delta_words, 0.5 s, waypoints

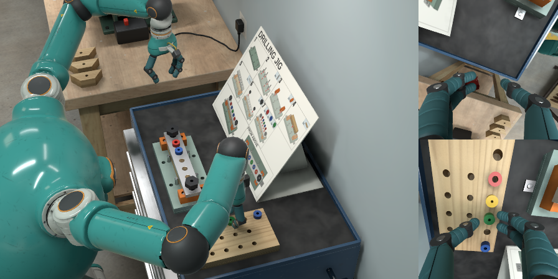R 33 1261 1054, -1 100 3, -44 -4 90, 30, tips 0 -24 145, 12 23 147, -12 22 146. L -154 1188 1545, 0 100 1, -82 0 -57, 42, tips 0 30 146, 12 -29 146, -12 -29 147. Base. Camera 1313, -1 69 73, 100 2 0

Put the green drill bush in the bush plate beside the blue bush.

R down 9 tipaway 0 open 1t500499500i500500500m500500500 L right 0t500500500i500500500m500500500 B500500500
